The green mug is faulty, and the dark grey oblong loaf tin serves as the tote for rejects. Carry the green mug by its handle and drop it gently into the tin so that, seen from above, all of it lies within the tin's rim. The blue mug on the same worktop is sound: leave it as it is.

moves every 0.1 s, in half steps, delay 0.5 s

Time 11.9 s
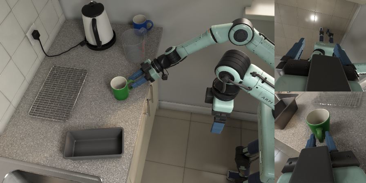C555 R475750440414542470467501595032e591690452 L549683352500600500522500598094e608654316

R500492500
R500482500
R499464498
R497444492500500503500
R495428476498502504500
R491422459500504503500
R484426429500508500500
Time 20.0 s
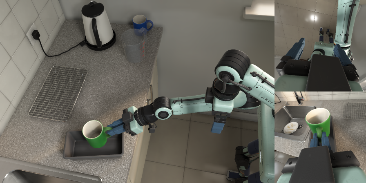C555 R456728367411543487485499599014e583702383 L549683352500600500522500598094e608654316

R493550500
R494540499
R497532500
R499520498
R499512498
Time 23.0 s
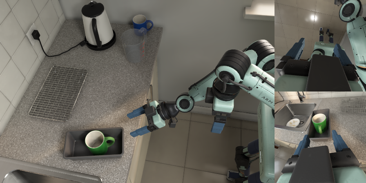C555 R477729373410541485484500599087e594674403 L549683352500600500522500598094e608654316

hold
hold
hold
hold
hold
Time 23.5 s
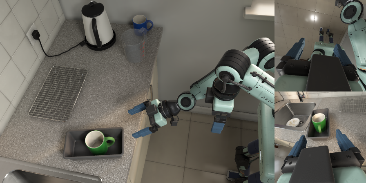C555 R478728373410542485484500599094e596673404 L549683352500600500522500598094e608654316

hold
hold
hold
hold
hold
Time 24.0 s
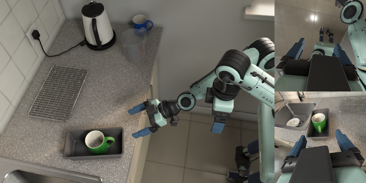C555 R478728373410542485484500599094e596673404 L549683352500600500522500598094e608654316

done
